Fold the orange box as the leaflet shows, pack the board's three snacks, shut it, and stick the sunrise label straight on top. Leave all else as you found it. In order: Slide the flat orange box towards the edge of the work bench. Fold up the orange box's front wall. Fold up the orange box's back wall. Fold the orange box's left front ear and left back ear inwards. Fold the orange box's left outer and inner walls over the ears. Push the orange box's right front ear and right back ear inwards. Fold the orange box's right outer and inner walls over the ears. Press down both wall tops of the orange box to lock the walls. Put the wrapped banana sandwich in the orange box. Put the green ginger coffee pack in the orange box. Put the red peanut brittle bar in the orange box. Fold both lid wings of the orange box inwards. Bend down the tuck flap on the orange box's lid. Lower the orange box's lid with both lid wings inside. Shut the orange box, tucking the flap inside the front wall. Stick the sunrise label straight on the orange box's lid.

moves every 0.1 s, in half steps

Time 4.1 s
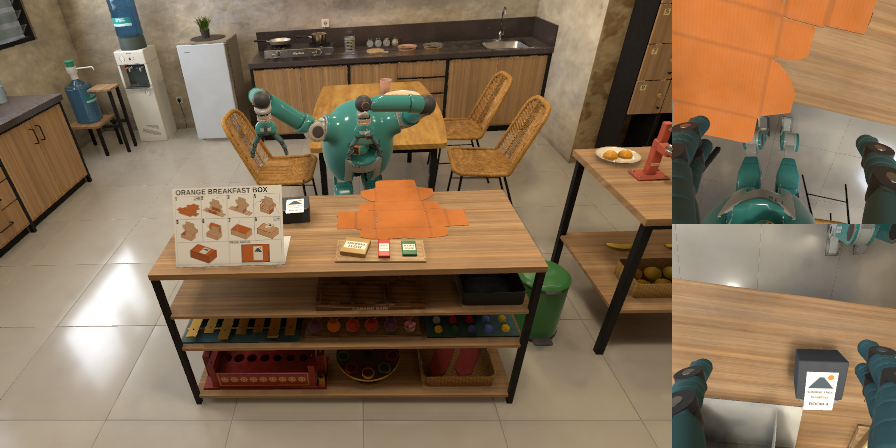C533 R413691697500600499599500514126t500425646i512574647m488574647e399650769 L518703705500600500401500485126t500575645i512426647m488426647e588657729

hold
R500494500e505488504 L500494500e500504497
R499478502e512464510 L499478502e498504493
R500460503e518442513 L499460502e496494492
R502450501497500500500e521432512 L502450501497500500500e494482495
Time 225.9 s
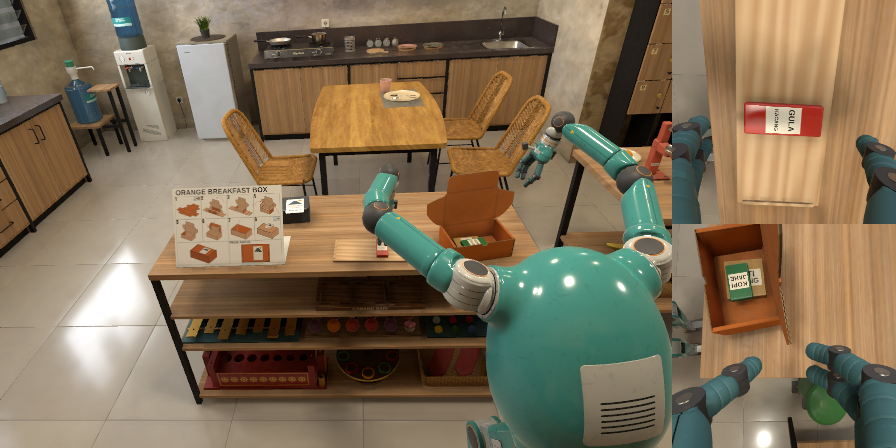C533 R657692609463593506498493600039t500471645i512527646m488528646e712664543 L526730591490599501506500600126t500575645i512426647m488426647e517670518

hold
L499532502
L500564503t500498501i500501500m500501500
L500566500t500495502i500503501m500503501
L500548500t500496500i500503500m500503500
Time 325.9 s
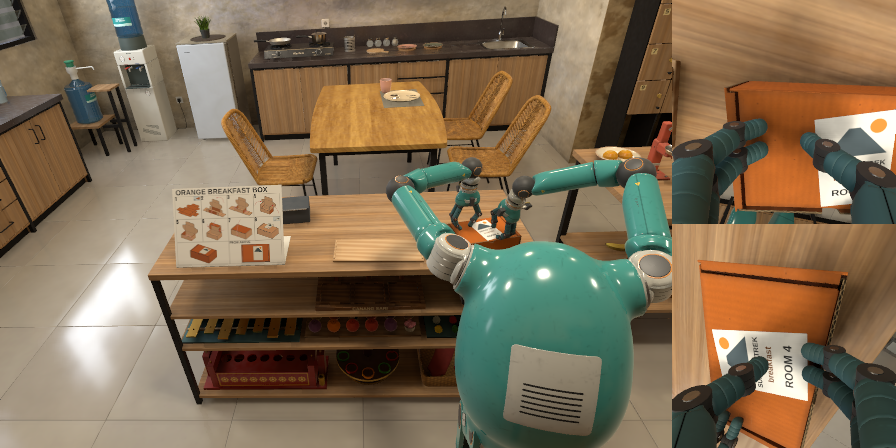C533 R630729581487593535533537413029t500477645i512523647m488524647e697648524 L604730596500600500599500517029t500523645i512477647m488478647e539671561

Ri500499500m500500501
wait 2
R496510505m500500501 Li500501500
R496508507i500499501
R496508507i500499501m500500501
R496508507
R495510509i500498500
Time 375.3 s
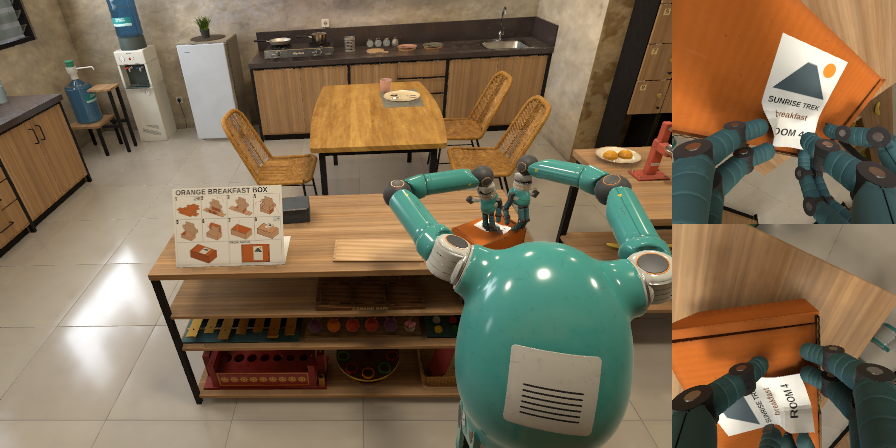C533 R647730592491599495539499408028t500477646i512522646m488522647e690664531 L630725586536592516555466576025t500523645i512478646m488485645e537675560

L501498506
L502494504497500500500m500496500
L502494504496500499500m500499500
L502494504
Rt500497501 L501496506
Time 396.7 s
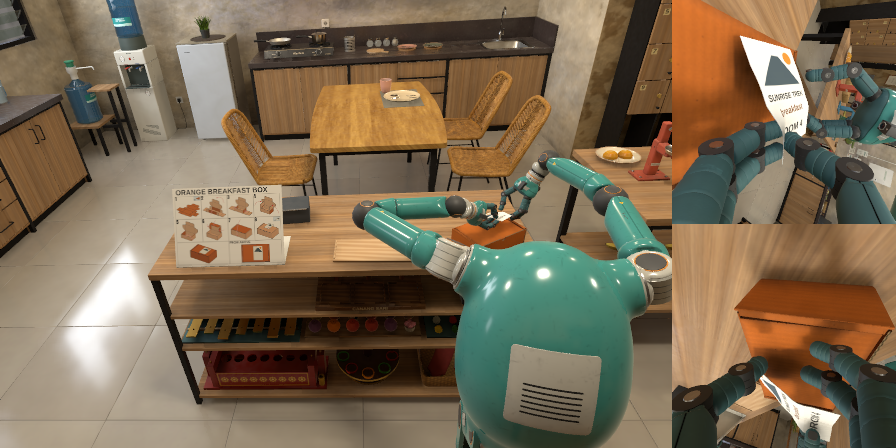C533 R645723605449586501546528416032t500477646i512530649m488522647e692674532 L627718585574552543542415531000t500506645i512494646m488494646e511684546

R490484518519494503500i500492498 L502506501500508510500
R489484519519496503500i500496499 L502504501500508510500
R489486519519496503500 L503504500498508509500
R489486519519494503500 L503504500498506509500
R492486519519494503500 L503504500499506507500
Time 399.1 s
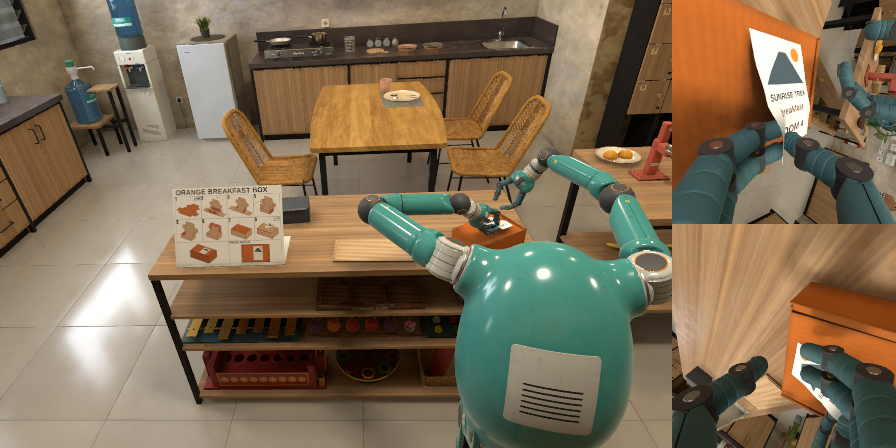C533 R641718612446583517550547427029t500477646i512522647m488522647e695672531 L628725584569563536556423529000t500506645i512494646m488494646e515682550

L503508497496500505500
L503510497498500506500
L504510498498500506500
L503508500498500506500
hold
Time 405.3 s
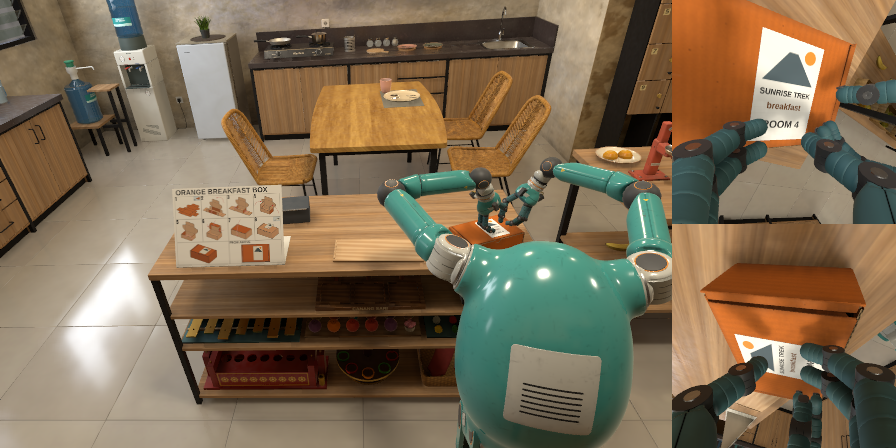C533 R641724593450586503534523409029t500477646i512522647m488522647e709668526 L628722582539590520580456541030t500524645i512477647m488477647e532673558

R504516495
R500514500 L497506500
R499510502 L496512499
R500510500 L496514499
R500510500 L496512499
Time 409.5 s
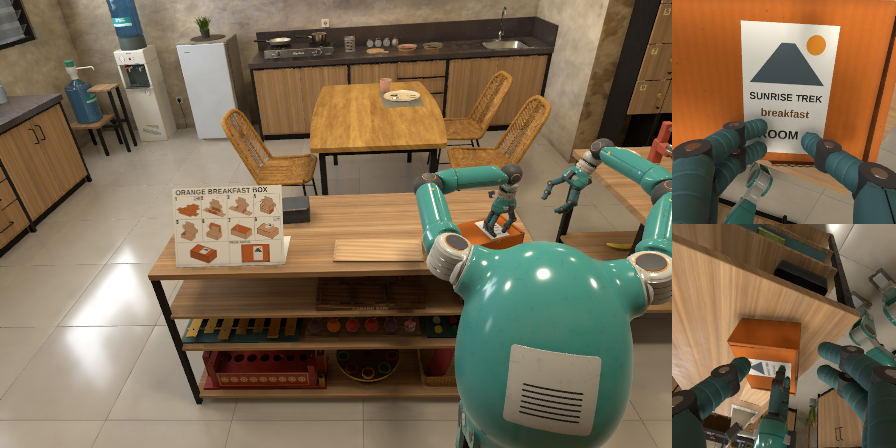C533 R680709591450586502532521408060t500461646i512538647m488538647e723664517 L632731584497600503595502531030t500524645i512477647m488477647e562672564

L500494500
L508488512503500497500
L520488535505500488500
L522502536503500487500
L512518520
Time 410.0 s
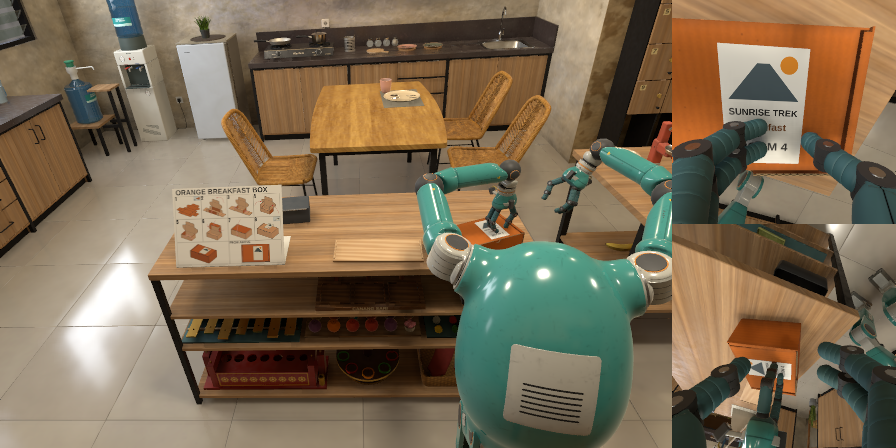C533 R680709592450586502532521408060t500461646i512538647m488538647e723664517 L636730589503600505595495531030t500524646i512477647m488477647e563672564

L503520505
hold
L499508502
L499496502
L486488507500500503500
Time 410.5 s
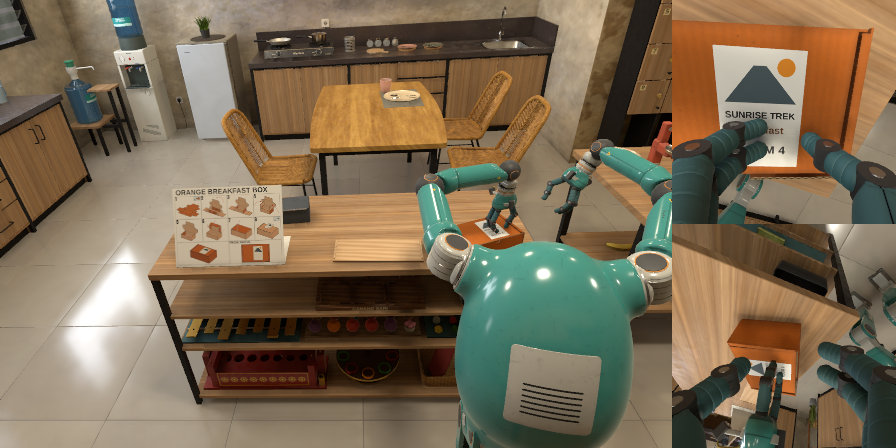C533 R680709592450586502532521408060t500461646i512538647m488538647e723664517 L635730590503600505595496531030t500524646i512477647m488477647e563673564

L462488518497500510500
L459502518495500512500
L480518509
L496522502
L500514500502500501500
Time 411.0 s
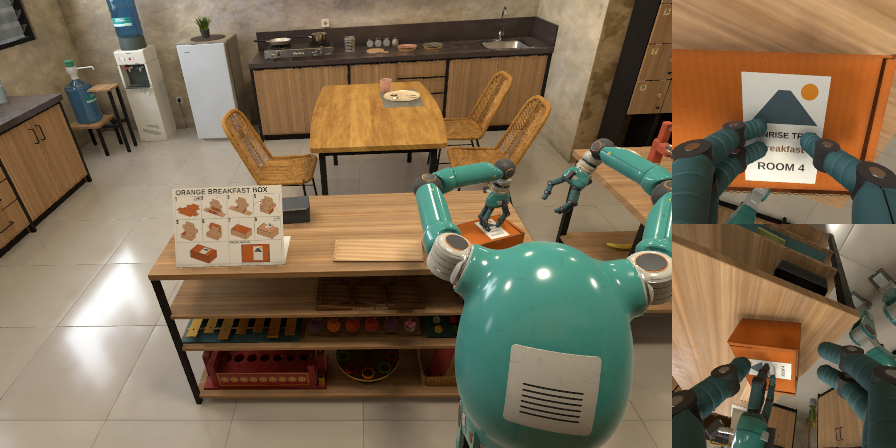C533 R680709591450586502532521408060t500461646i512538647m488538647e723664517 L629730592497600503595501531029t500523645i512477647m488477647e561673564

L498506499
L500494500
L507488514500500497500t500501500
L520488535503500490500
L522502536505500488500
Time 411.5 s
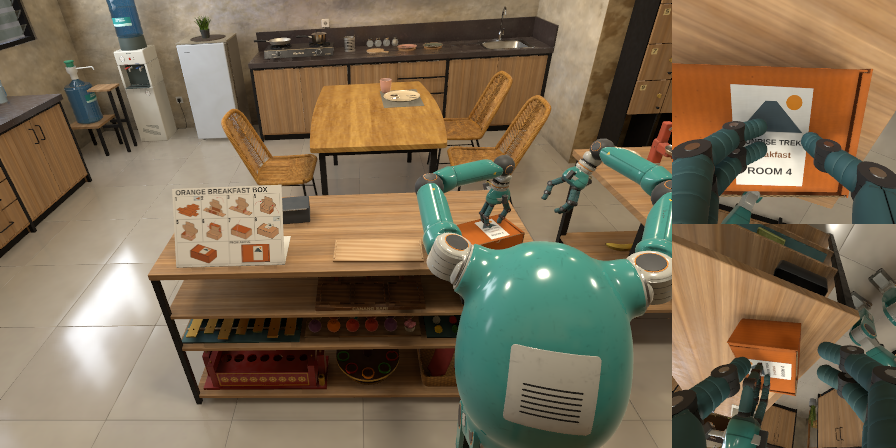C533 R680709592450586502532521408060t500461646i512538647m488538647e723664517 L631729596500600504595498531030t500524645i512477647m488477647e563672564

L512518520
L503520505
L500514500501500498500
L500508500
L500496500
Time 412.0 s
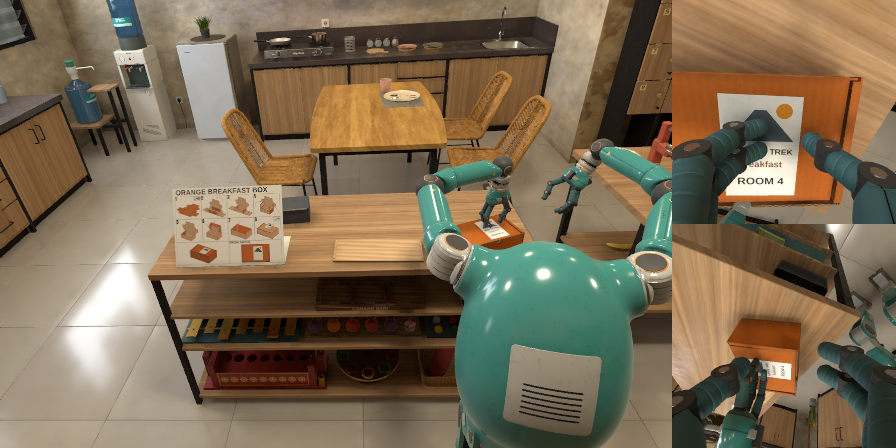C533 R680709591450586502532521408060t500461646i512538647m488538647e723664517 L633730599503600506595495531030t500525645i512477646m488478646e563674564

L488488505497500503500
L463488516497500510500
L459502518497500513500e498490499
L478518511
L496520502
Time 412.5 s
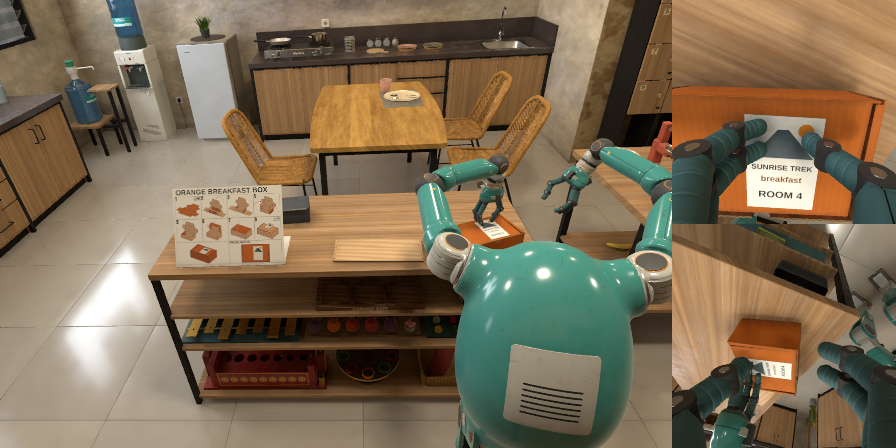C533 R680709592450586502532521408060t500461646i512538647m488538647e723663517 L626730602497600504595502531030t500524645i512477647m488477647e563672564

L500512500
L500506500
L500494500t500500501
L500488500
L500488500
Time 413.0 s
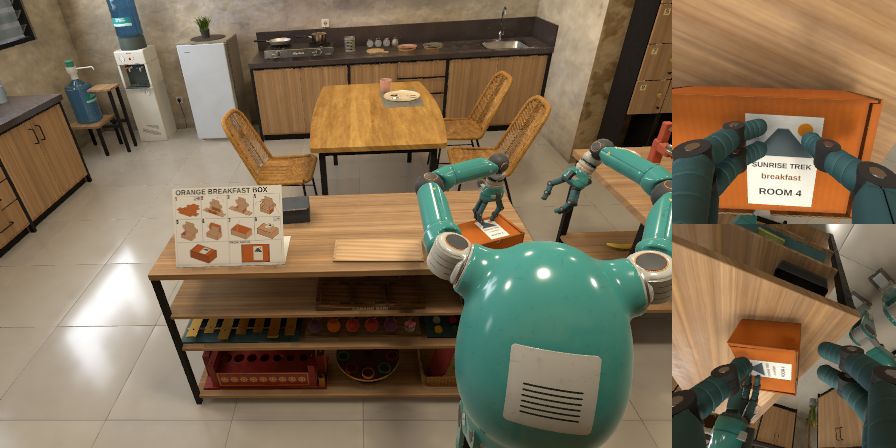C533 R680709592450586502532521408060t500461646i512538647m488538647e723664517 L626729602497600503595502531030t500524646i512477647m488477647e563672564

hold
hold
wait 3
L500500497
hold
hold
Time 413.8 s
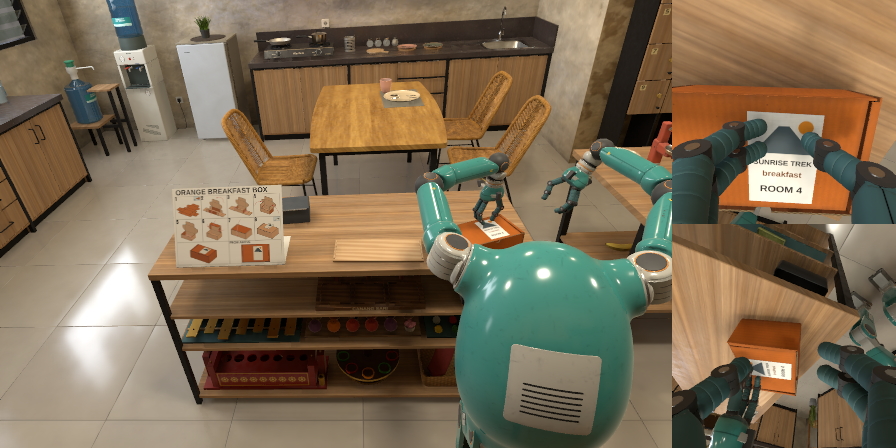C533 R680709592450586502532521408060t500461646i512538647m488538647e723664517 L626728601497600504595502531030t500524646i512477647m488477647e563671564

hold
L498474496
L491448490t500503500i500497500m500496500
L475446474504500495500t500512500i500488500m500488500
R500500500 L458458457505500491500t500519500i500480500m500480500
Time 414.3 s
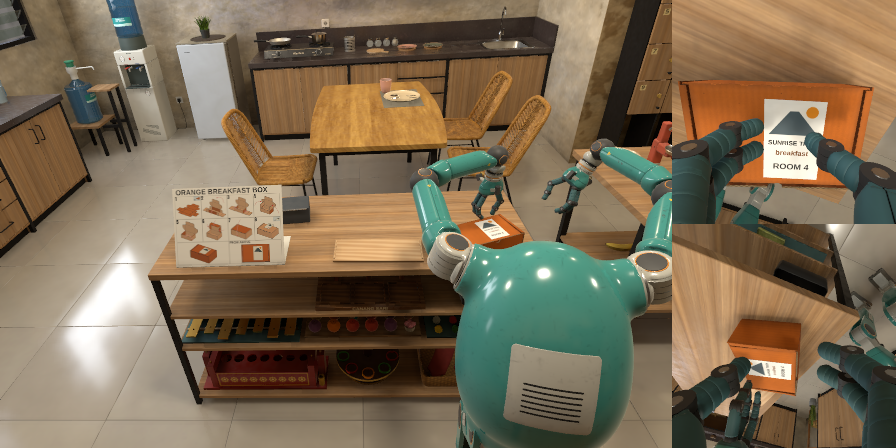C533 R680709592449586502532521408060t500461646i512538647m488538647e723664517 L623719597499600506595499531042t500530646i512471647m488471647e558667563

L443464447507498488500i500483500
L438468440509498486500t500510499
L436468439509498486500
L435468438509498486500
L435470438509500486500e403478448
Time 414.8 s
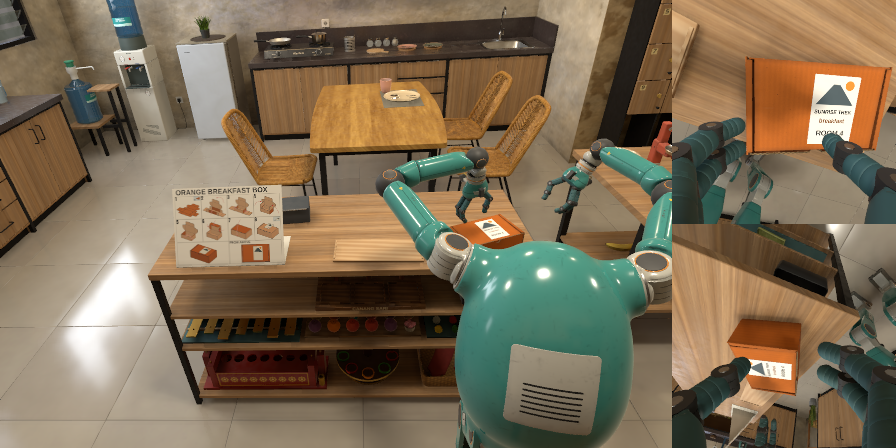C533 R680709592449586502532521408060t500461646i512538647m488538647e723664517 L607710583510598514594485532069t500544645i512457647m488457647e530663556

L436470439509500486500
L437468438509498486500
L441472443507498488500
L463484464504500493500
hold
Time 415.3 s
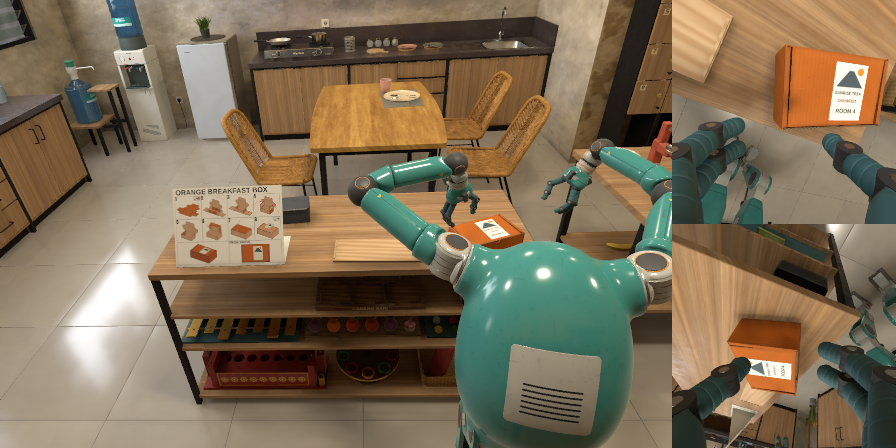C533 R680709592450586502532521408060t500461646i512538647m488538647e723664517 L592703568521595522591472531069t500544645i512457647m488457647e508658539

L502500501
hold
hold
hold
hold
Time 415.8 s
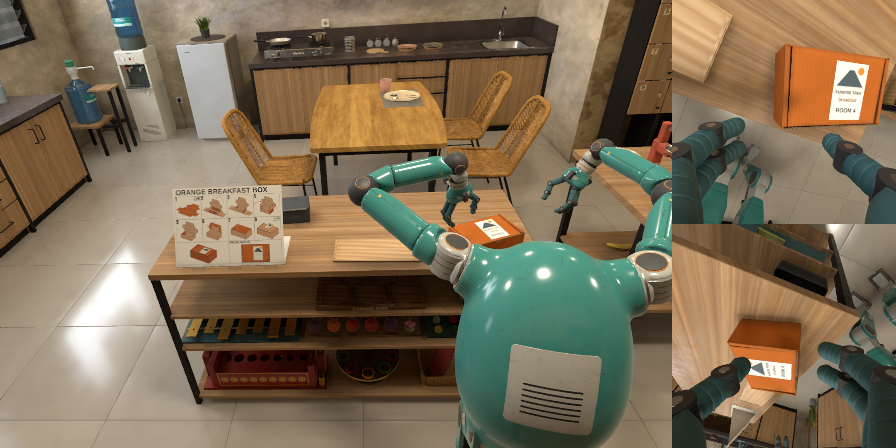C533 R680709592450586502532521408060t500461646i512538647m488538647e722663517 L592703568521595522591473531069t500544645i512457647m488457647e508658539

L500500500
hold
hold
hold
hold
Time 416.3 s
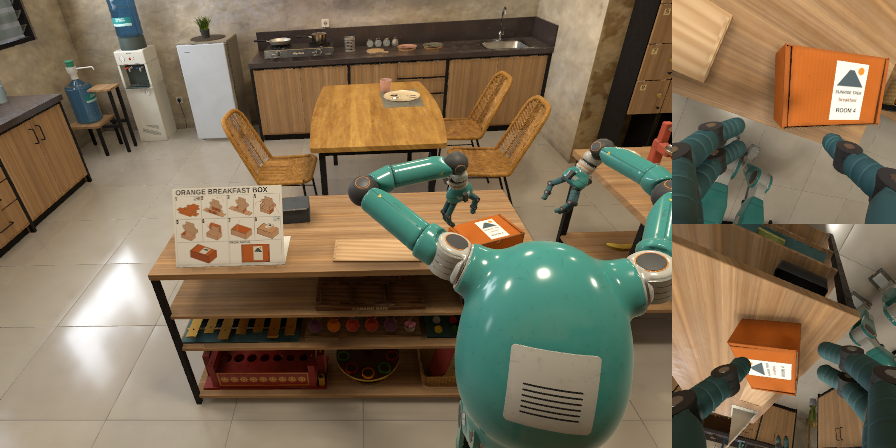C533 R680709592450586502532521408060t500461646i512538647m488538647e722663517 L592703568521595522591473531069t500544645i512457647m488457647e508658539

done
